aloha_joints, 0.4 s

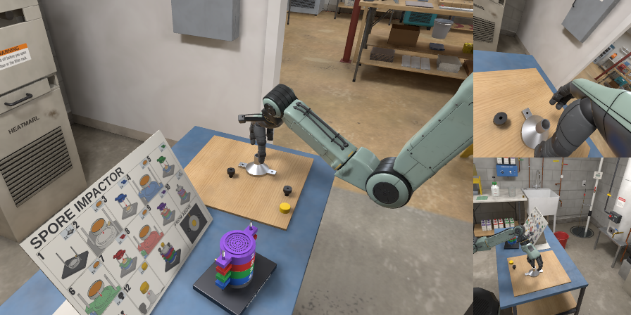R joints -26 15 101 -26 -89 41, 616 180 898, 0 0 -100, 93 -36 0, 89, tips 20 2 149, 31 110 150, 8 110 150, -14 49 80. Torso joints 682. Base. Camera -191 699 1520, 72 -39 -57, -46 -89 3
[-0.459, 0.255, 1.768, -0.455, -1.552, 0.724, 0.77, 0.020, 0.002, 0.149, 0.031, 0.110, 0.150, 0.008, 0.110, 0.150, -0.014, 0.049, 0.080, 0.682, 0.000, 0.000, 0.000]

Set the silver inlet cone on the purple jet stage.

[-0.460, 0.245, 1.744, -0.456, -1.520, 0.738, 0.66, 0.020, 0.010, 0.149, 0.031, 0.104, 0.150, 0.008, 0.101, 0.150, -0.014, 0.049, 0.079, 0.682, 0.000, 0.000, 0.000]
